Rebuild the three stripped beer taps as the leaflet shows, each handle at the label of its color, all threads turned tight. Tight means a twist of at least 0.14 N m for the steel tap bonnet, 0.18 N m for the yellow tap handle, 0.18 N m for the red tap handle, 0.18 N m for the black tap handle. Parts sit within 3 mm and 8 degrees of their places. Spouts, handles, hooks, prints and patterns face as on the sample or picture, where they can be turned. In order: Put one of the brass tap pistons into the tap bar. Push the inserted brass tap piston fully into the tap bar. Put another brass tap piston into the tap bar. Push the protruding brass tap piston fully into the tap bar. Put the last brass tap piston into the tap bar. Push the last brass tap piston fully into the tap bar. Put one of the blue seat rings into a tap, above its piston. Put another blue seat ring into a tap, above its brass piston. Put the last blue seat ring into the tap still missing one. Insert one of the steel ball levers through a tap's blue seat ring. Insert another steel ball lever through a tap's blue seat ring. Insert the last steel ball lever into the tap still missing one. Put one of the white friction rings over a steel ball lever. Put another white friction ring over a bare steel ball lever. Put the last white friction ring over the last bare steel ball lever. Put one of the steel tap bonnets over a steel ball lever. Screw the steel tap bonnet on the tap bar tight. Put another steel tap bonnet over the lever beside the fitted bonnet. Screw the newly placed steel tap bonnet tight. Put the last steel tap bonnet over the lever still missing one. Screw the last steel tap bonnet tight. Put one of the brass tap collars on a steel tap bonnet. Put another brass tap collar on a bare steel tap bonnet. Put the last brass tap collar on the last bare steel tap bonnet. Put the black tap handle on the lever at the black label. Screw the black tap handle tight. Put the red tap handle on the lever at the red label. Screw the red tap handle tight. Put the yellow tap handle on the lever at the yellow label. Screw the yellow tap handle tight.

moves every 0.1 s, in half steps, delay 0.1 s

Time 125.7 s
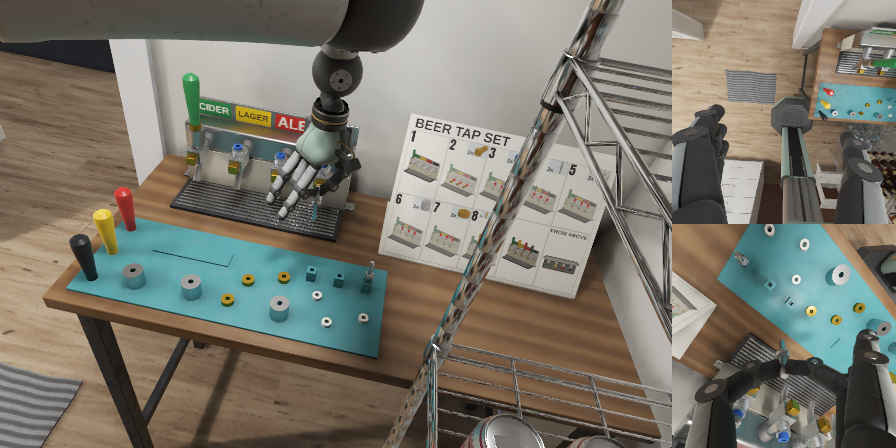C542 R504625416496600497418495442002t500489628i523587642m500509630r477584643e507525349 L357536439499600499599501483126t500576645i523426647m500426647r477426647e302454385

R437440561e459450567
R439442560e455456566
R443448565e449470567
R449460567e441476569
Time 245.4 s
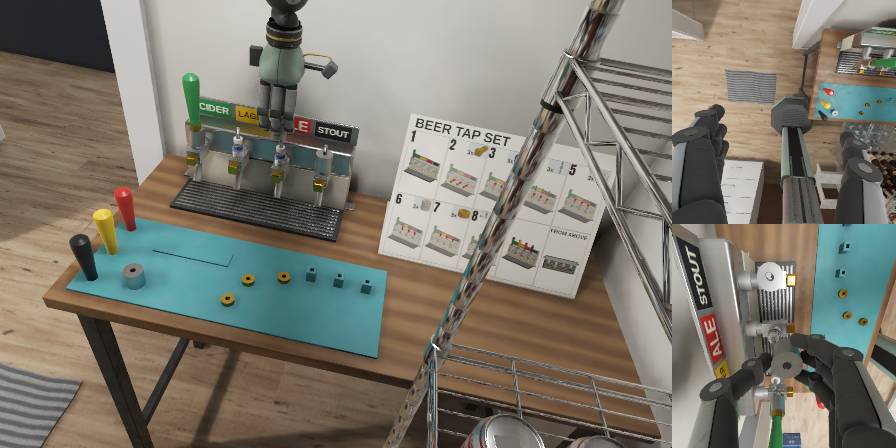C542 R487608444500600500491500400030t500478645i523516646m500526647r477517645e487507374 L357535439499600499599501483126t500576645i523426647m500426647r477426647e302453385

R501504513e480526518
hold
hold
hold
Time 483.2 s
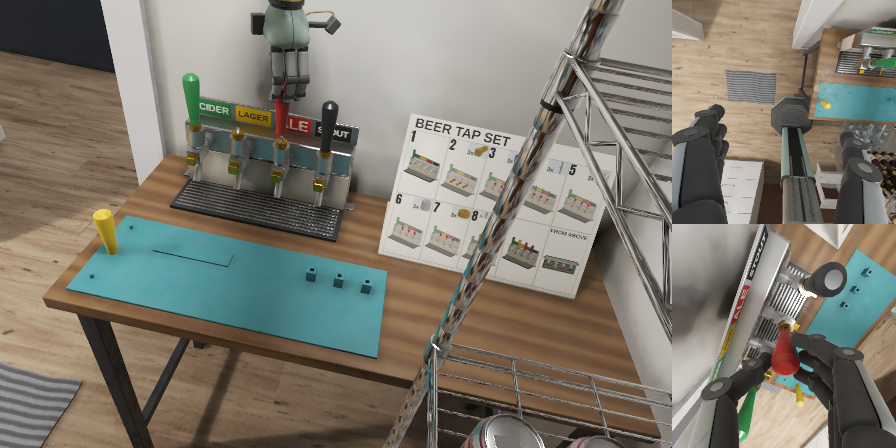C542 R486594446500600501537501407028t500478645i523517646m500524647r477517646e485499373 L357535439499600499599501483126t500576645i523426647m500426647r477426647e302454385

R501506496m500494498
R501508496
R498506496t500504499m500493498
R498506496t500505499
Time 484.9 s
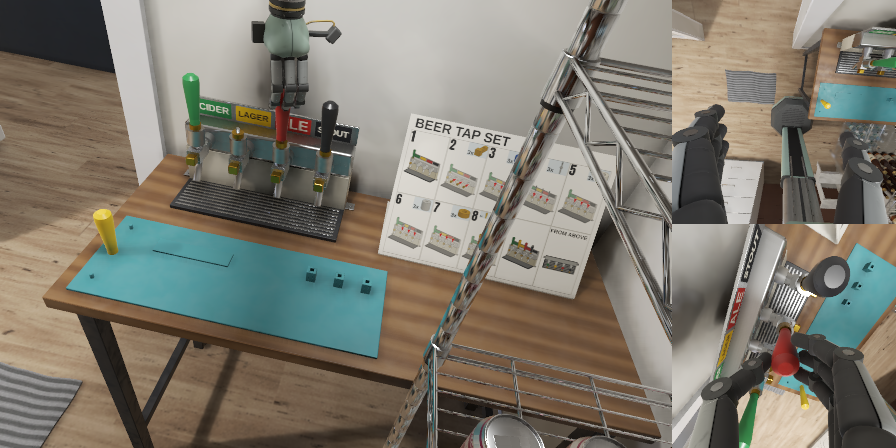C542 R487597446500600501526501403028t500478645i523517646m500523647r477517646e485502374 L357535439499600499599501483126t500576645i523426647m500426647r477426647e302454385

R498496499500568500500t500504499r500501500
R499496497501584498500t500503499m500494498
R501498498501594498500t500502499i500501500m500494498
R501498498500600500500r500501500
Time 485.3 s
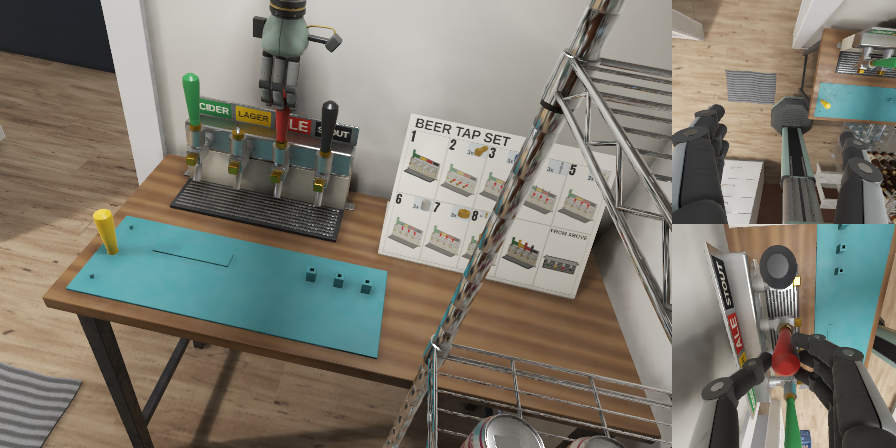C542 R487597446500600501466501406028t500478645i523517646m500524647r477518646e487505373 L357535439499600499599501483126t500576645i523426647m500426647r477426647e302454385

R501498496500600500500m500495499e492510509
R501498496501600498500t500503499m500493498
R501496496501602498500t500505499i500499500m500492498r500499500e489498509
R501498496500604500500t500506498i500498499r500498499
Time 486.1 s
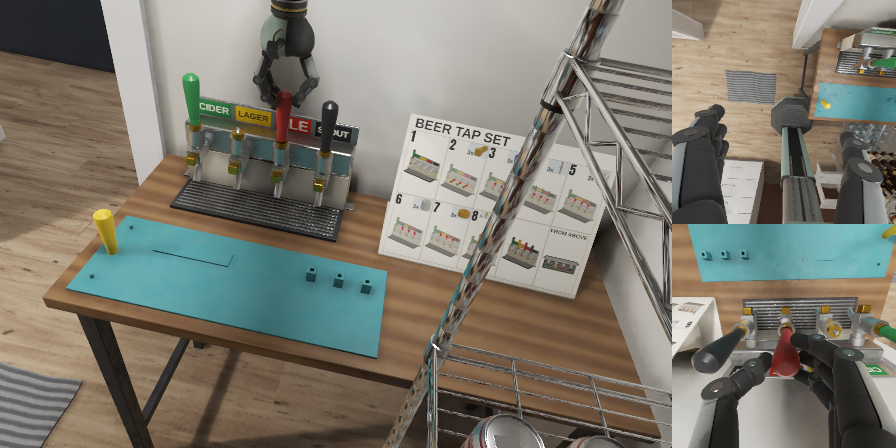C542 R488597445500600500405500530027t500479645i523516645m500524647r477516645e487506373 L357535439499600499599501483126t500576645i523426647m500426647r477426647e302454385

R496496495501602498500e493504507
R496498495501600498500t500506498m500490497e494502505
R496498495501600498500e494502505
R496498495500602500500e490498508
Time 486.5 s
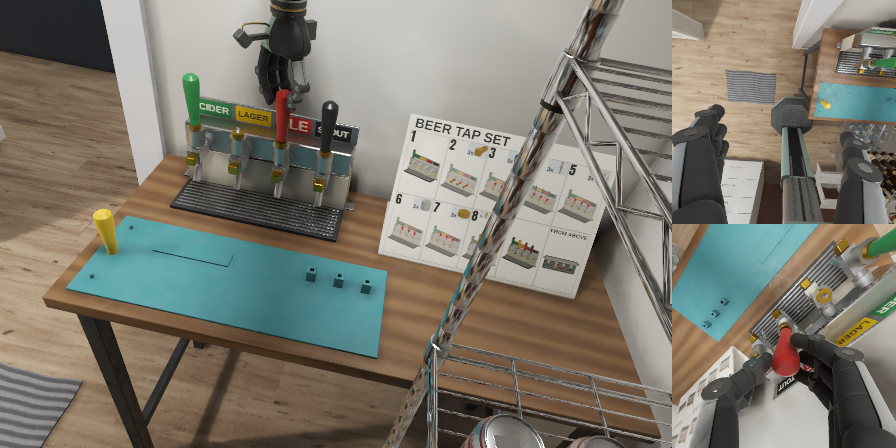C542 R487597445501600500444501583027t500479645i523516645m500524647r477516645e487506373 L357535439499600499599501483126t500576645i523426647m500426647r477426647e302454385

R496496495500602500500
R496496495500602500500e493504507
R495498497500602500500e494504505
R495498497501602498500e489498509
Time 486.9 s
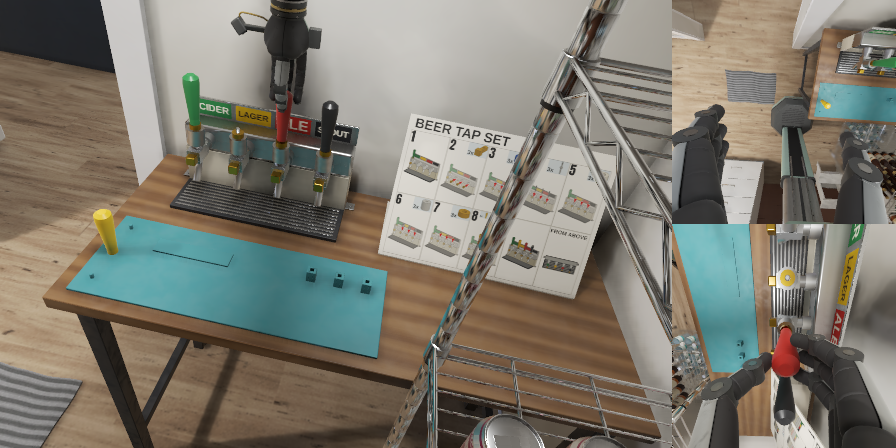C542 R487597445500600499517501599027t500479645i523516645m500524647r477516645e487506373 L357535439499600499599501483126t500576645i523426647m500426647r477426647e302454385

R495498497499602497500
R495496497500602500500
R494498498500596500500
R497498498500558500500
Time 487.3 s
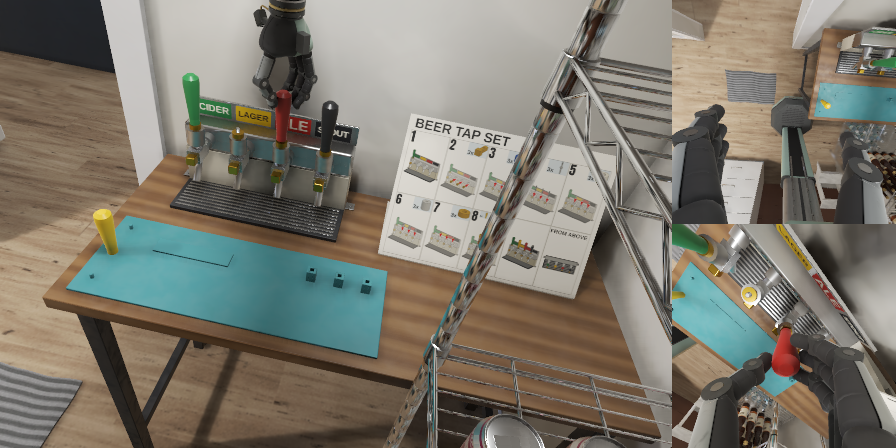C542 R486597445499600499585501553027t500479645i523516645m500524647r477516645e487509373 L357535439499600499599501483126t500576645i523426647m500426647r477426647e302454385

R497496498501520498500
hold
R496496495500500500500
hold
hold
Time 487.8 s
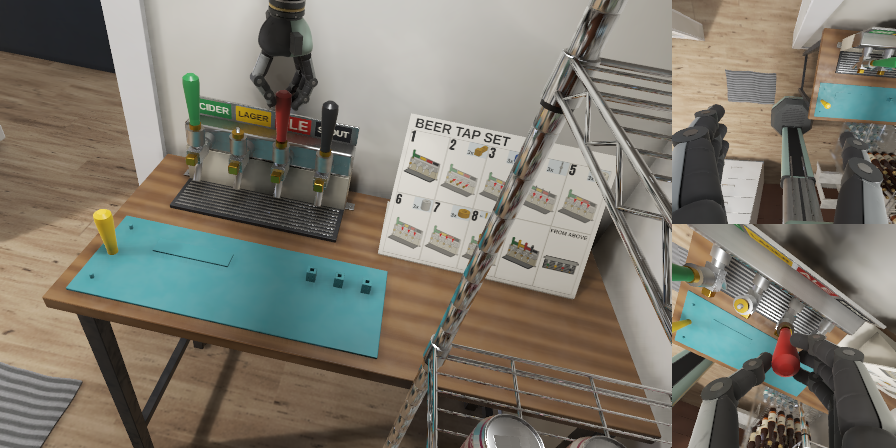C542 R486597445499600500589501545027t500479645i523516645m500524647r477516645e488509373 L357535439499600499599501483126t500576645i523426647m500426647r477426647e302454385

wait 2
R497498498t500504499m500494498
R498498499500498500500t500501500m500498500
R499498497500494500500t500499500i500501500m500501500r500501500
R498498496500490500500
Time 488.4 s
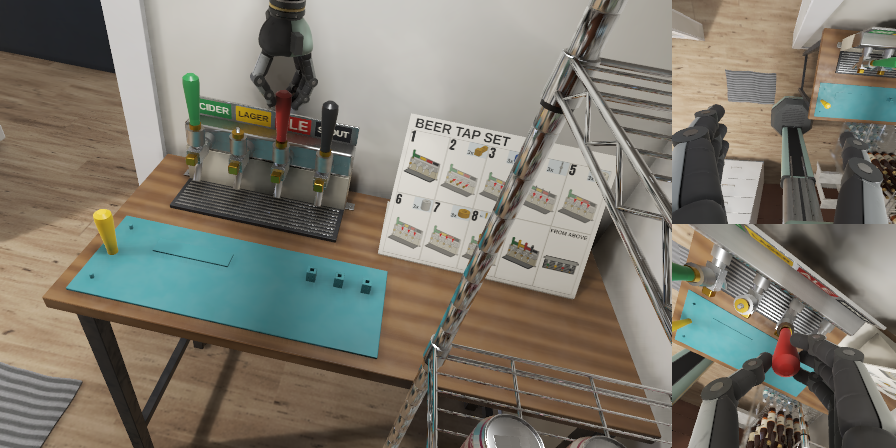C542 R486597445499600499588501547029t500478645i523516645m500525647r477516645e487509373 L357535439499600499599501483126t500576645i523426647m500426647r477426647e302454385

R498498496500476500500t500499500i500502500m500501500r500502500
R499498497500458500500t500499500i500502500r500502500
R501498496500430500500t500496500i500504500m500504500r500504500e487482508
R501496496500406500500t500493500i500508501m500505500r500508501
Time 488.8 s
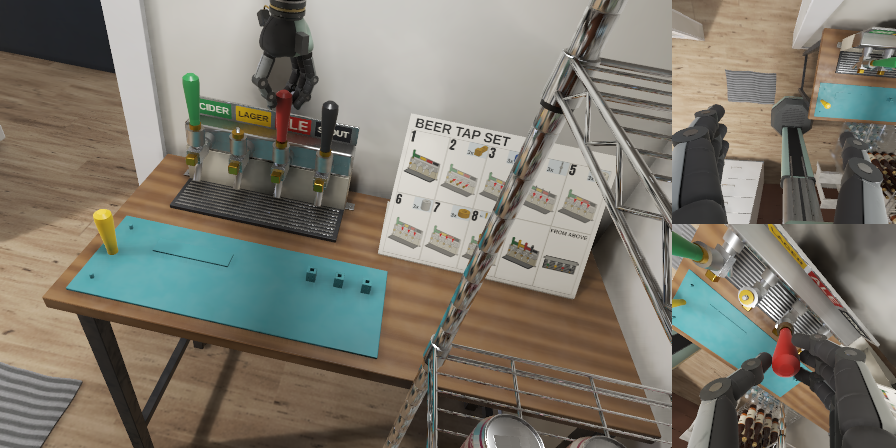C542 R487598445499600499568501573032t500477645i523518645m500526647r477519645e487507373 L357535439499600499599501483126t500576645i523426647m500426647r477426647e302454385

R499496497500396500500t500494500i500508501m500503499r500508501
R499498497500394500500m500500499
R499498497499394502500i500504501
R499496497499394502500i500502500m500499500
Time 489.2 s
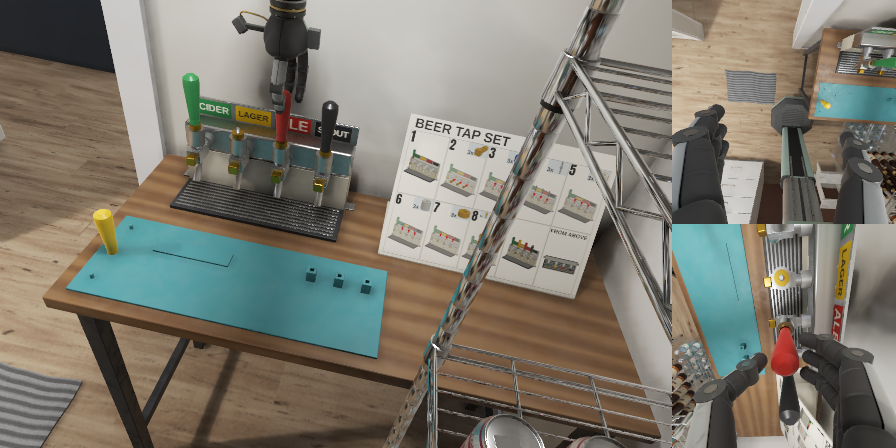C542 R487597445500600499506501600040t500471645i523526646m500529647r477526646e486504374 L357535439499600499599501483126t500576645i523426647m500426647r477426647e302454385

R499498497500392500500m500499500r500501500
R499498497500392500500
R499498497499394502500e494504505
R498496499501396503500
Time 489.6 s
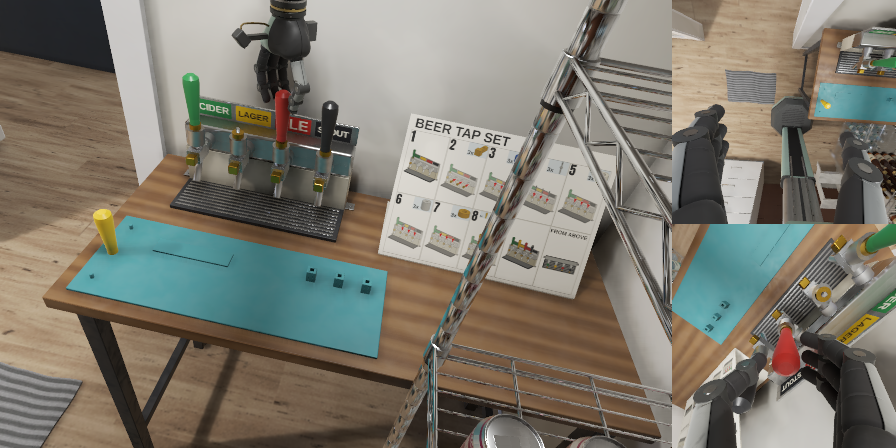C542 R487597445501600499425501566040t500471645i523527646m500528647r477527646e485501374 L357535439499600499599501483126t500576645i523426647m500426647r477426647e302454385

R498498499500396500500e494504505
R498498499500392500500e494506505
R497498498500392500500e495510507
R497498498500394500500
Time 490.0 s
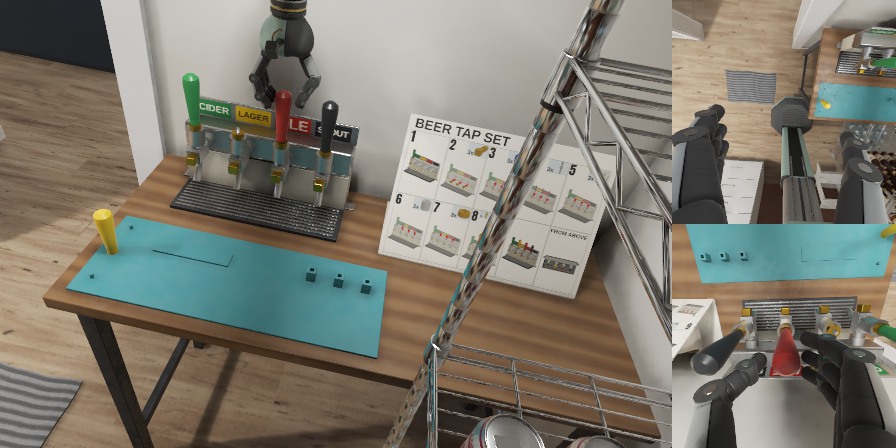C542 R487597445501600500400501492039t500471645i523527646m500528647r477527646e485501374 L357535439499600499599501483126t500576645i523426647m500426647r477426647e302454385

R497498498499396502500e493506507
R497496498499394502500
R497498498500394500500e493504507
R497498498500394500500e498510503
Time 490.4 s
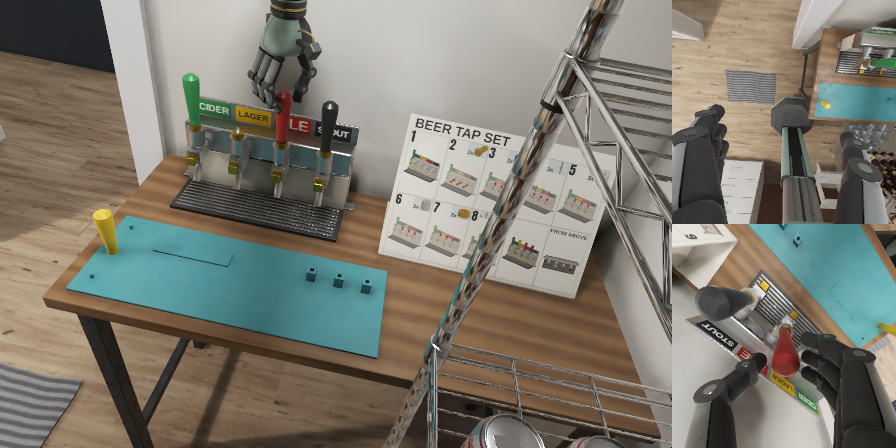C542 R487597445500600500429500430039t500471645i523527646m500528647r477527646e485501374 L357535439499600499599501483126t500576645i523426647m500426647r477426647e302454385

R497498498500394500500
R497498498500396500500e494504505
R497498498499394502500e493508507
R498498496499394502500e494506505
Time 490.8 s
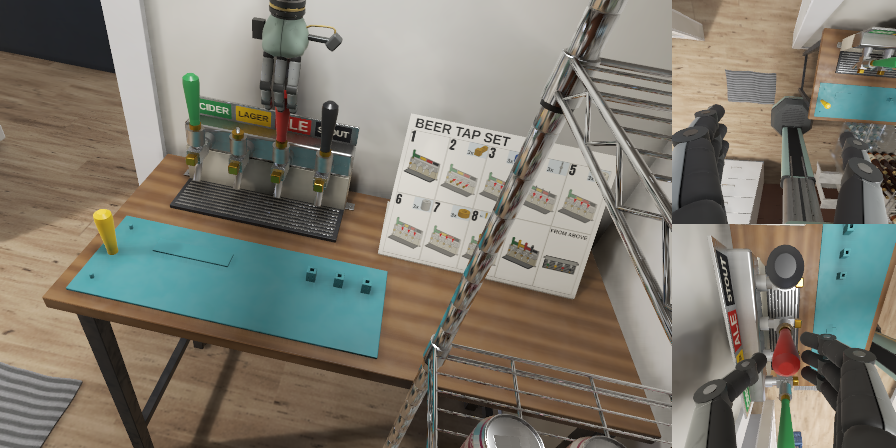C542 R487597446500600501500501400039t500471645i523527646m500528647r477527646e485501374 L357535439499600499599501483126t500576645i523426647m500426647r477426647e302454385

R495498497502394501500
R496498495500394500500e495502504
R498496496500394500500
R498498496499394502500e493506507
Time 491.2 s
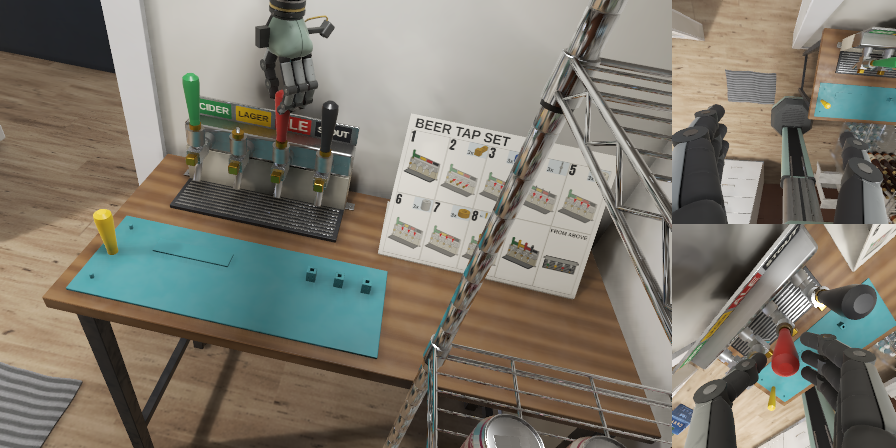C542 R487598445499600500579501438039t500471645i523527646m500528647r477527646e485501373 L357535439499600499599501483126t500576645i523426647m500426647r477426647e302454385

R498496496499394502500
R499498494500402500500
R498496496500438500500
R496498495500476500500
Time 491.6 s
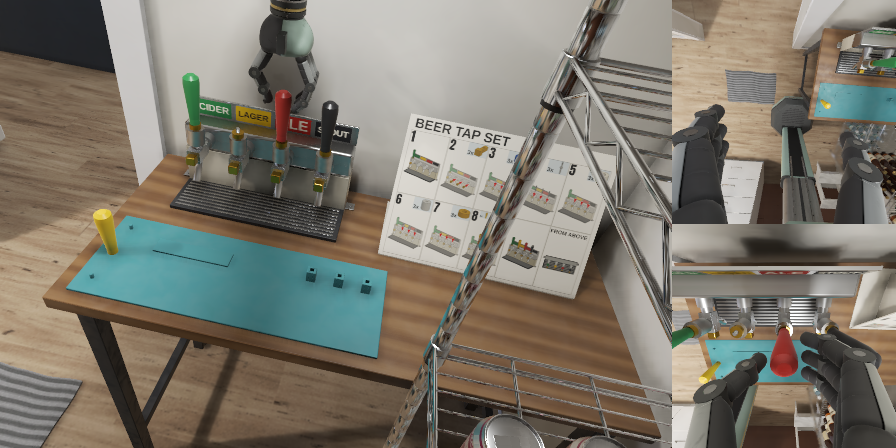C542 R487597445499600500600501497039t500471645i523527646m500528647r477527646e484499374 L357535439499600499599501483126t500576645i523426647m500426647r477426647e302454385

hold
hold
R498498499500502500500t500502500i500499500m500498500r500499500
R497498498t500505500i500495500m500495500r500495500
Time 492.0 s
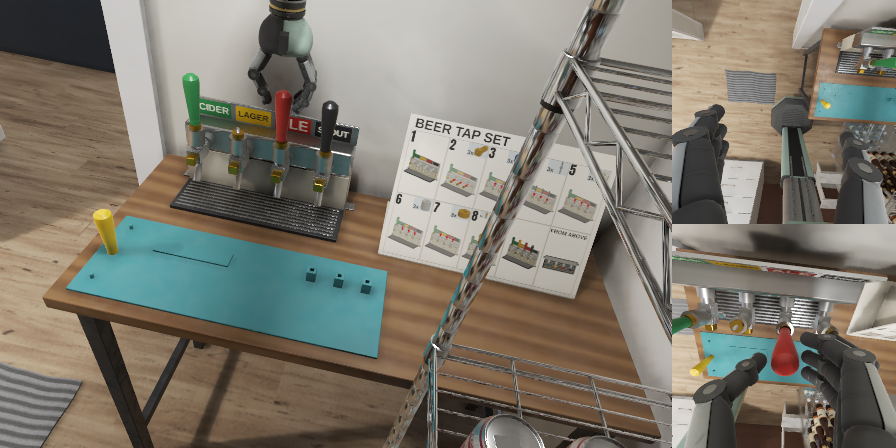C542 R486597445499600500600501502039t500471645i523527646m500528647r477527646e484499374 L357535439499600499599501483126t500576645i523426647m500426647r477426647e302454385

R495498497500502500500t500505500m500492500r500492500
R498498496500504500500t500505500i500495500m500495500r500496500
R498496496500508500500t500505500i500495500m500495500r500496500
R497498498500516500500t500501500i500496500m500500499r500496500
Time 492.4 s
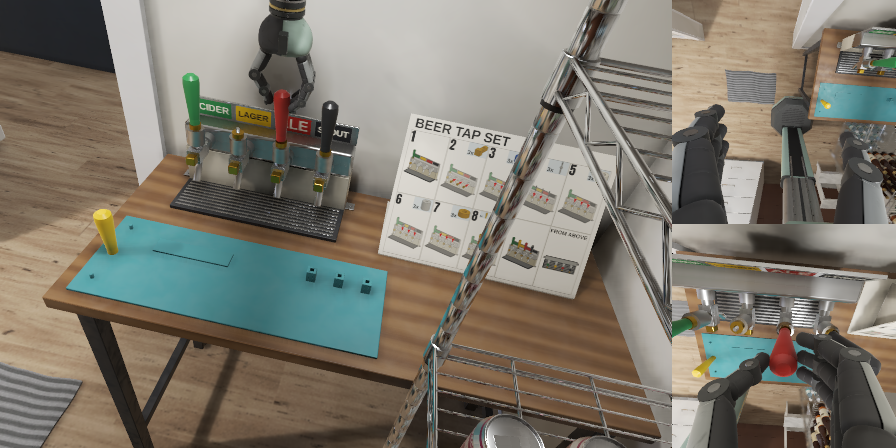C542 R486597445499600500600501499029t500475645i523522646m500522647r477521646e484499374 L357535439499600499599501483126t500576645i523426647m500426647r477426647e302454385

R496498499501532498500t500503499i500499500m500498499r500499500
R496498499501550498500t500509497i500498499m500494498r500497499
R497498498500574500500t500516494i500495498m500490497r500495498
R497498501500594500500t500516494i500494498m500488497r500494498
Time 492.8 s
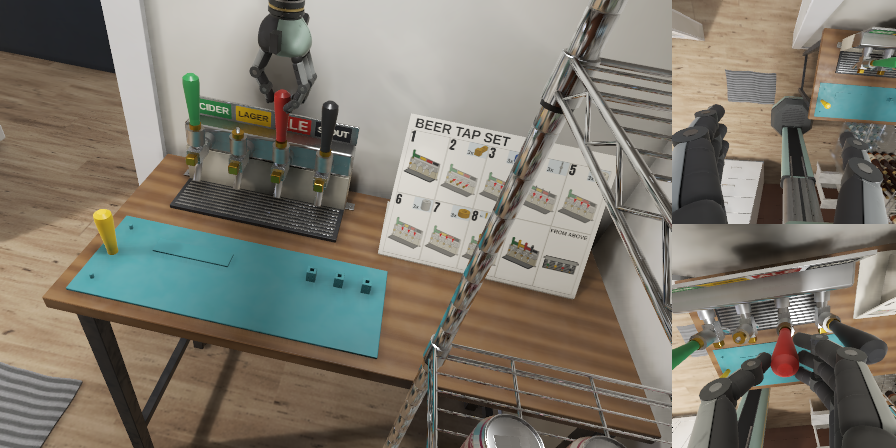C542 R486597445499600500592501461027t500479644i523518646m500523647r477517645e485501374 L357535439499600499599501483126t500576645i523426647m500426647r477426647e302454385

R499498502501602498500i500494498m500486496r500494498
R500496500501606498500i500496499m500484496r500496499
R501496498500606500500m500483496
R501496498500604500500e497516505
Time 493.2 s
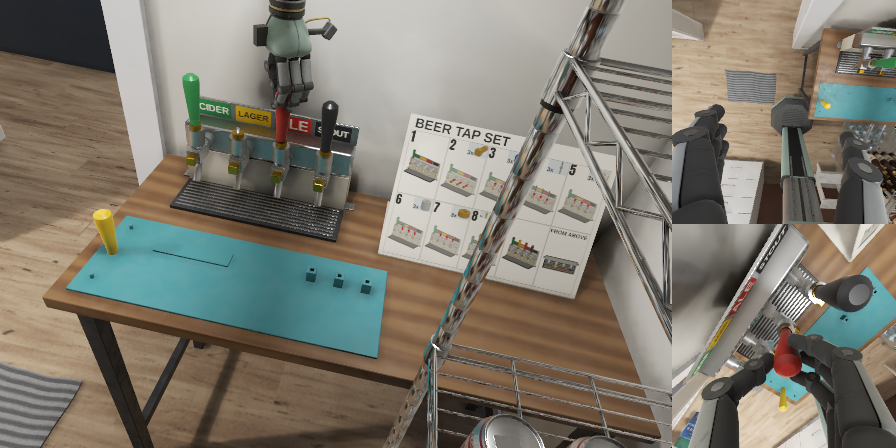C542 R487598446500600500546500411026t500481644i523512644m500525647r477512644e486505374 L357535439499600499599501483126t500576645i523426647m500426647r477426647e302454385

R501498498501604498500i500499500m500482495r500499500e493506507
R499498497501606498500
R499496497501606498500e494504505
R502498497501606498500e491496506
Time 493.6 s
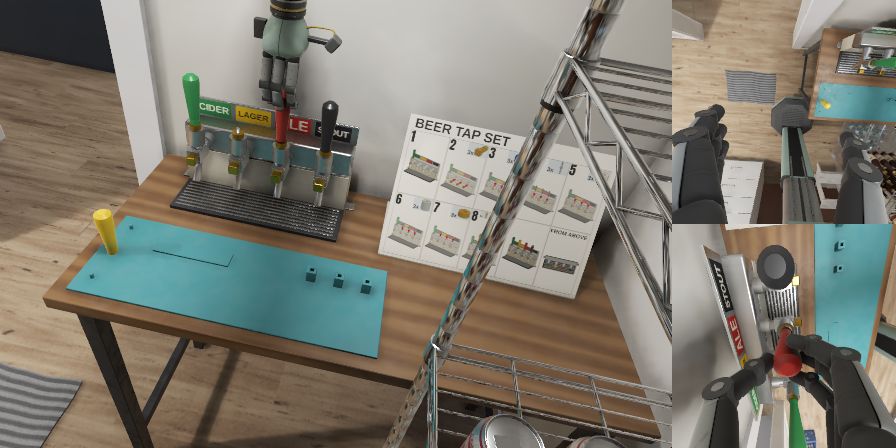C542 R487598446500600500470500405026t500481644i523511644m500525647r477511644e486507374 L357535439499600499599501483126t500576645i523426647m500426647r477426647e302454385

R501498496501606498500
R501496496501606498500e495502504
R501498496501604498500
R501498496501606498500t500512496e494502505
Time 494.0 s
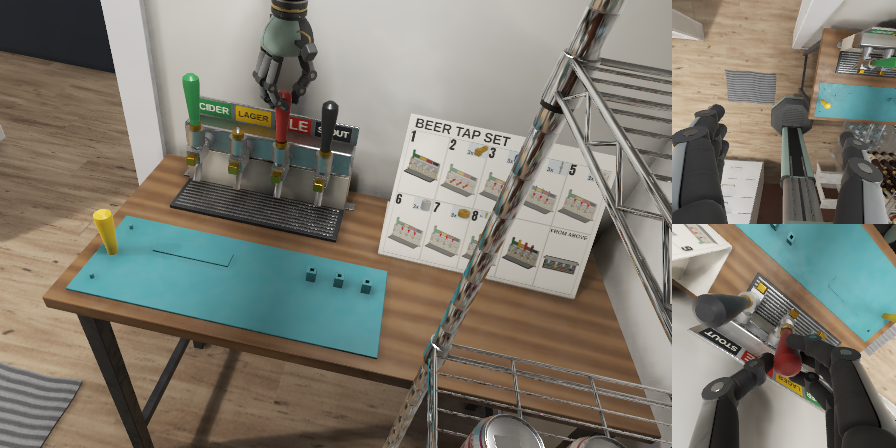C542 R488598446501600500407500463026t500481644i523511644m500525647r477511644e486507374 L357535439499600499599501483126t500576645i523426647m500426647r477426647e302454385

R500498493501606498500e495498504
R498498492501604498500e494498505
R498498492501606498500e494498505
R497498493501606498500t500511496
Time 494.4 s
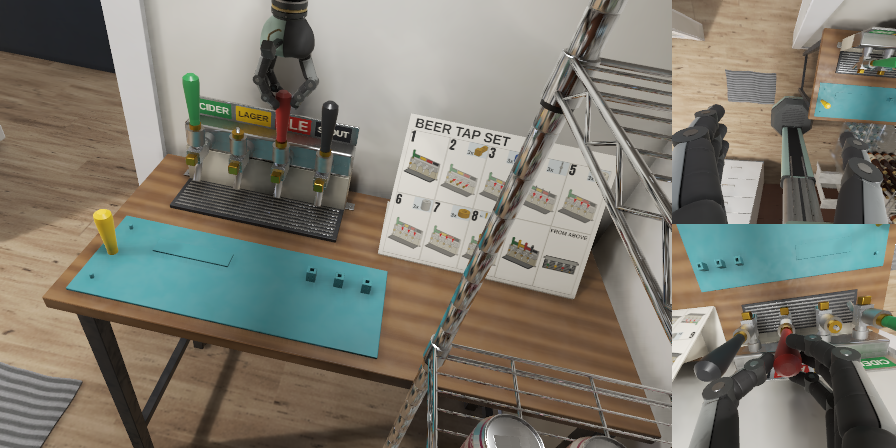C542 R488598445500600500405500531026t500481644i523511644m500525647r477511644e487506373 L356535439499600499599501483126t500576645i523426647m500426647r477426647e302454385

R497498493501606498500t500510497i500501501m500483496r500501501e493502507
R497498493500604500500e489496509
R496498495498604499500t500509497
R495498494499604497500t500509497i500501500m500487496r500501500e493508507
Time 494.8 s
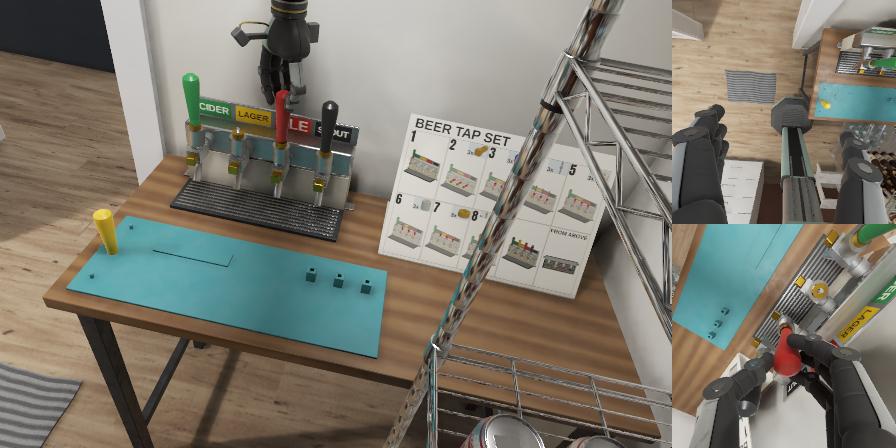C542 R487598444500600499465501594026t500481645i523512645m500524647r477512645e487506373 L357535439499600499599501483126t500576645i523426647m500426647r477426647e302454385

R493498495501604498500t500507497i500501500r500501500e494502505
R495498497501604498500t500506498i500502500m500488497r500502500e494502505
R495498497500606500500e492506509
R495498497500604500500t500507498m500485496
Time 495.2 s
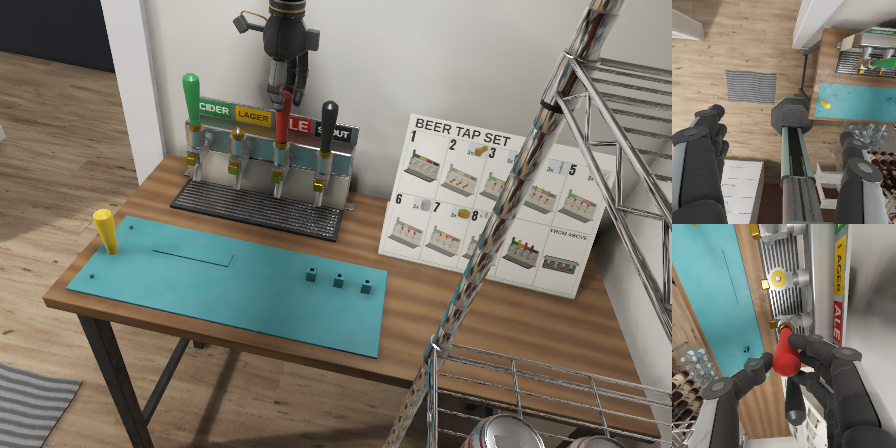C542 R487598444500600500533500595027t500480645i523514645m500524647r477513645e487506373 L357535439499600499599501483126t500576645i523426647m500426647r477426647e302454385

R494498498500604500500t500509497i500499500r500499500
R494500498500598500500t500510497m500484496
R497498498500564500500
R497498498
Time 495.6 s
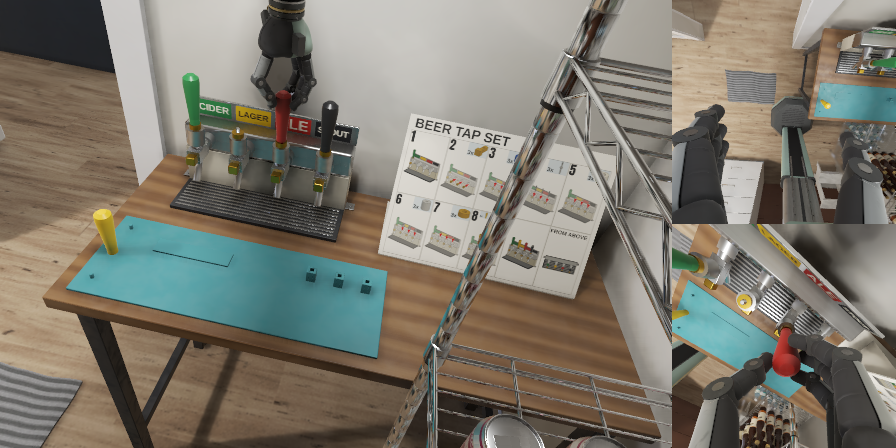C542 R486598445499600500589501546026t500480645i523513645m500524647r477513645e488510373 L357535439499600499599501483126t500576645i523426647m500426647r477426647e302454385

Rt500509497m500487496
Rt500508497r500501500
Rt500506498i500501500m500491497
R498498496t500502499i500501500m500497499r500501500
R498498496500498500500t500499500m500500501
R499498497500494500500m500500501
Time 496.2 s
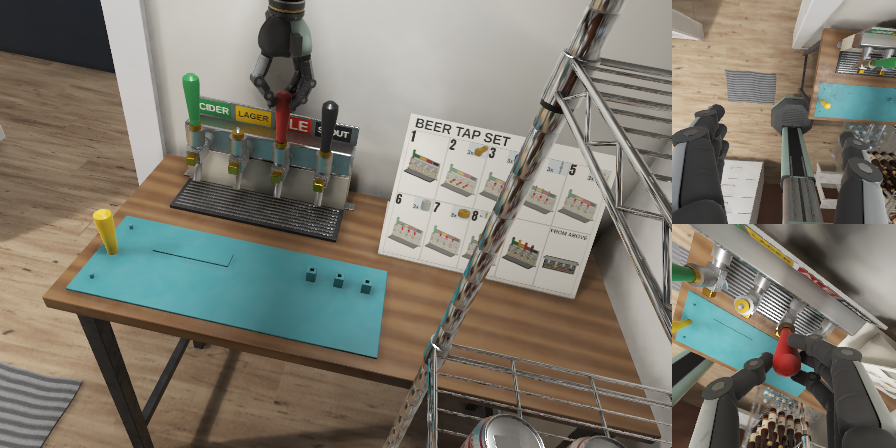C542 R486598445499600500589501546028t500480645i523514645m500525647r477513645e488510373 L357535439499600499599501483126t500576645i523426647m500426647r477426647e302454385

R499498497500490500500t500499500i500501500m500501500r500501500
R499498497500476500500t500499500i500502500e490494508
R499498497500456500500t500497500i500504500m500503499r500503500
R499496497500430500500t500493500i500509501m500505499r500510501
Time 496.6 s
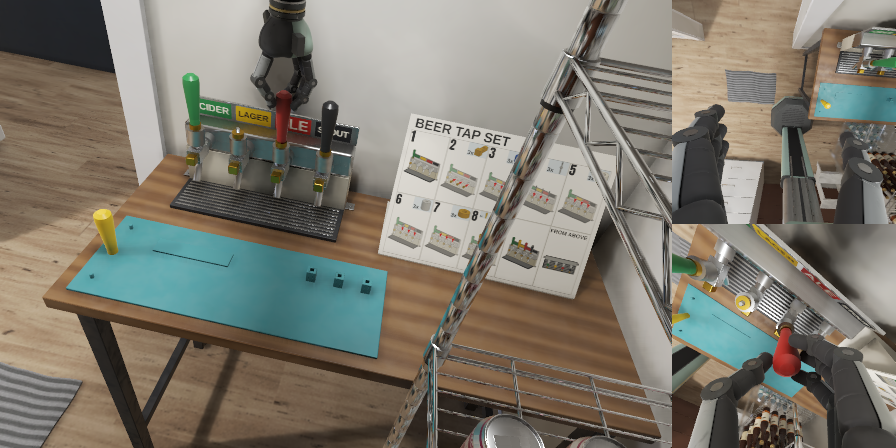C542 R486598445499600499584501554030t500478645i523515645m500526648r477514645e488510373 L357535439499600499599501483126t500576645i523426647m500426647r477426647e302454385

R499498497500408500500t500493500i500510501r500511501
R499498497500396500500i500509502m500502500r500510502e488484507
R499498497500394500500m500499500r500506501
R501496496500396500500m500497500
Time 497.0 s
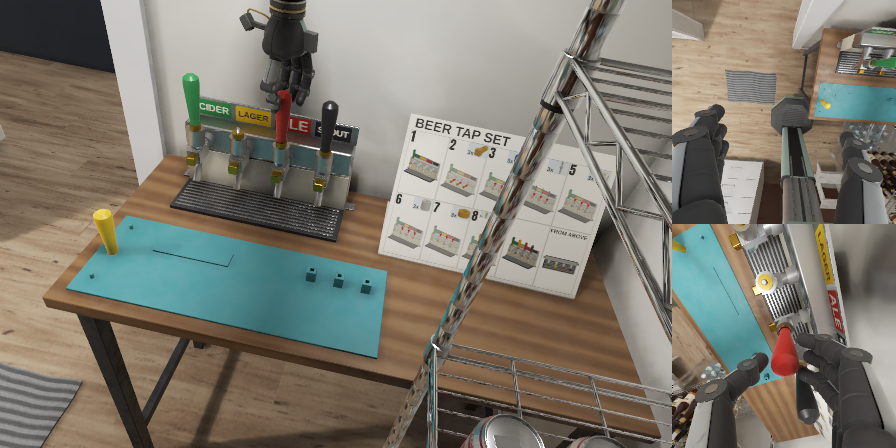C542 R487598445500600499535501594041t500472645i523524646m500530647r477524646e487506374 L357535439499600499599501483126t500576645i523426647m500426647r477426647e302454385

R499498497499392502500e485482507
R499498497499394502500i500501500
R498496499500396500500
R498498499500394500500e491498506
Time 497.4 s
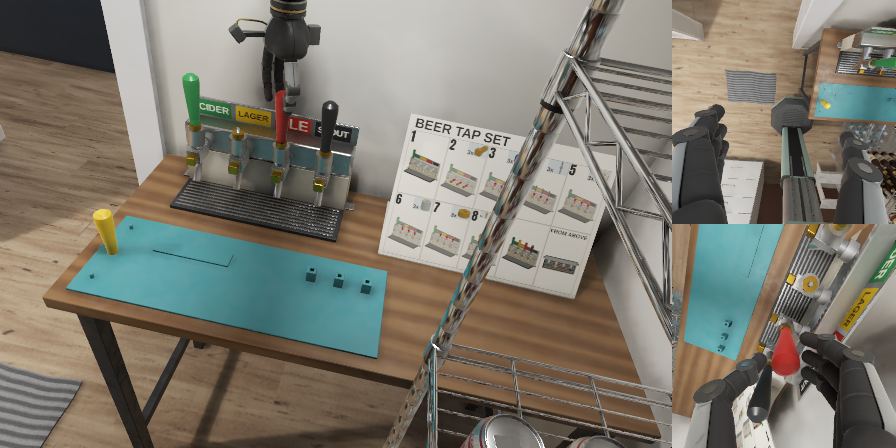C542 R487598445500600499457501590039t500471645i523527647m500528647r477527646e485502374 L357535439499600499599501483126t500576645i523426647m500426647r477426647e302454385

R499498497500392500500
R499498497499392502500e494506505
R498496499499394502500e495512507
R498498499500394500500
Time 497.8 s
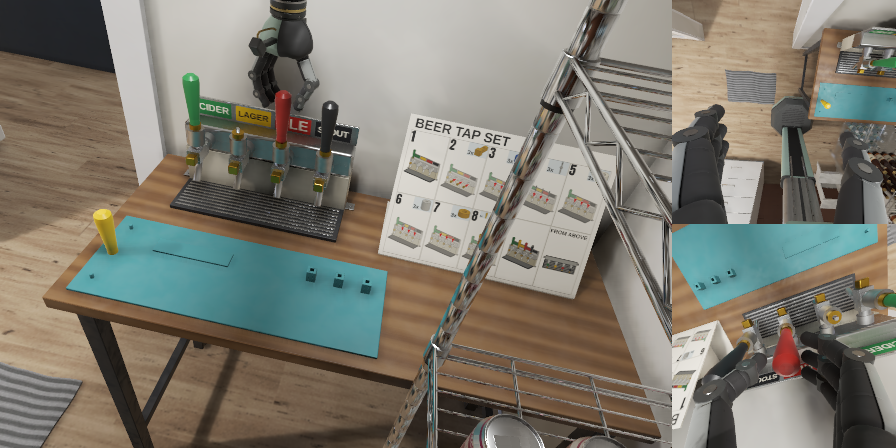C542 R487598445501600500402501522039t500471645i523527647m500528647r477527646e485501374 L357535439499600499599501483126t500576645i523426647m500426647r477426647e302454385

R498498499500396500500e494504505
R497498498500396500500e497512505
R497498498499394502500
R497498498499392502500e494504505
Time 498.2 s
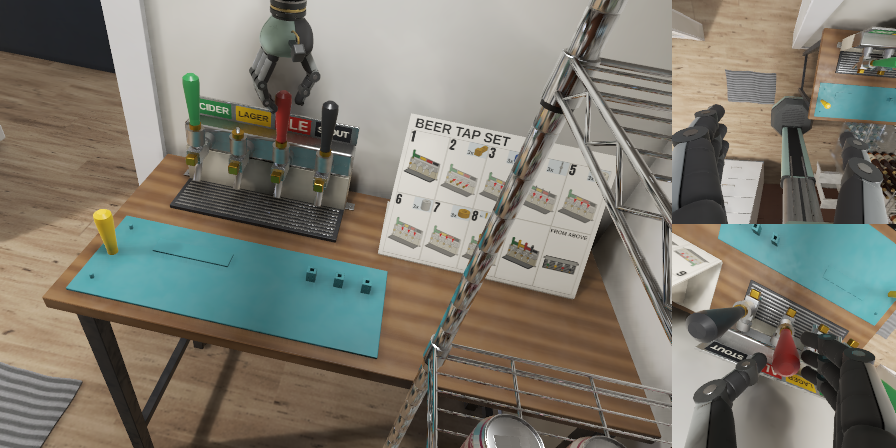C542 R487598446501600500416501446039t500471645i523527647m500528647r477527646e485501374 L357535439499600499599501483126t500576645i523426647m500426647r477426647e302454385

R497498498502394501500e495506507
R497498498500394500500e495504504
R495498497500394500500e494504505
R495498497500394500500e494502505
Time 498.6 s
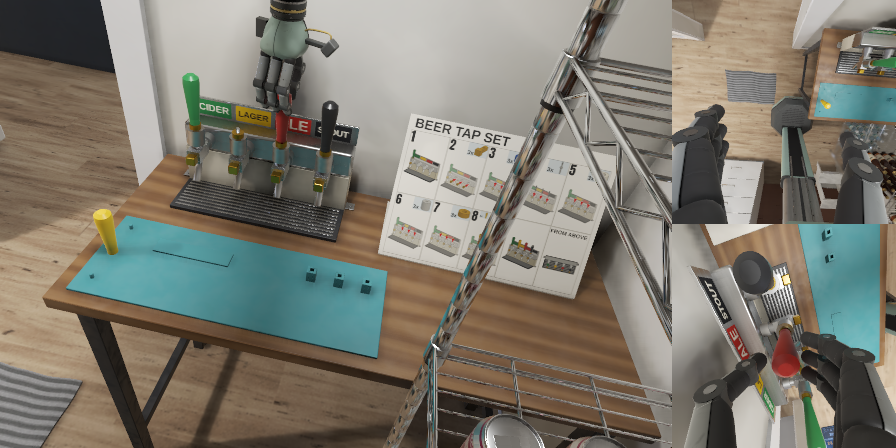C542 R487598446500600501481501402039t500471645i523527647m500528647r477527646e485501374 L357535439499600499599501483126t500576645i523426647m500426647r477426647e302454385

R498498496500394500500e494502505
R498498496499394502500e497512505
R496498495499394502500
R496498495500394500500e493504507
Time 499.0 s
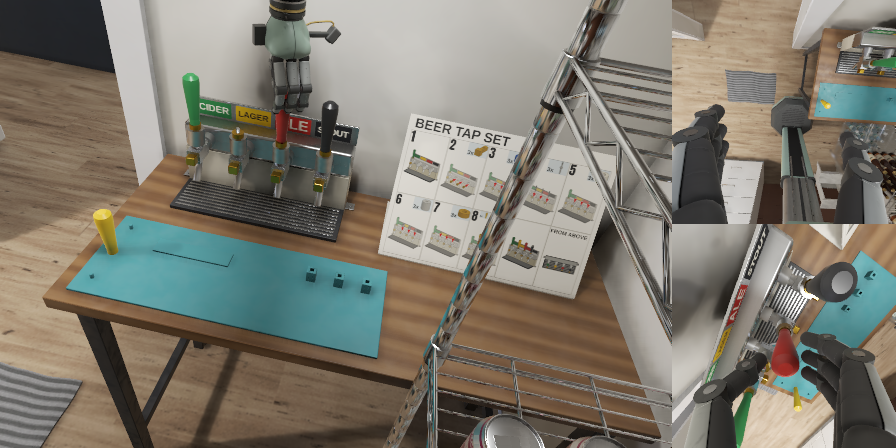C542 R487598445499600500557501418039t500471645i523527647m500528647r477527646e485502374 L357535439499600499599501483126t500576645i523426647m500426647r477426647e302454385

R497496498502394501500
R499498494499396502500e491500506
R498496496500400500500
R498498496500438500500
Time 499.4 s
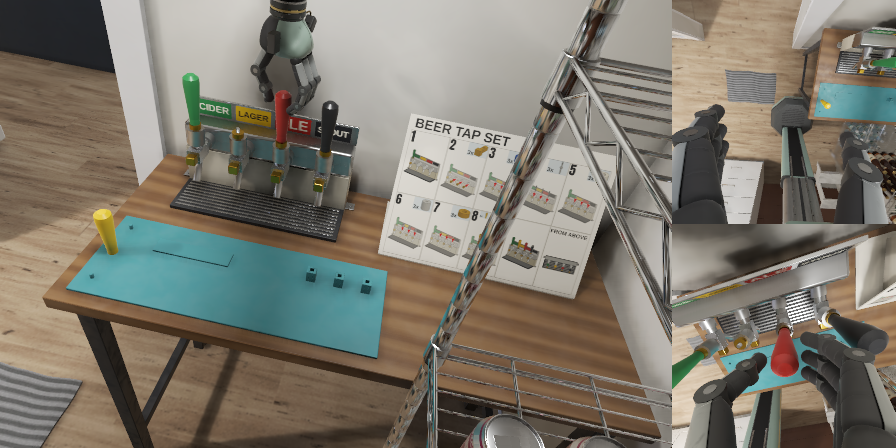C542 R487598445499600500599501483039t500471645i523527647m500528647r477527646e485500374 L357535439499600499599501483126t500576645i523426647m500426647r477426647e302454385

R497496498500478500500
hold
hold
Rt500502500i500498500m500497500r500499500
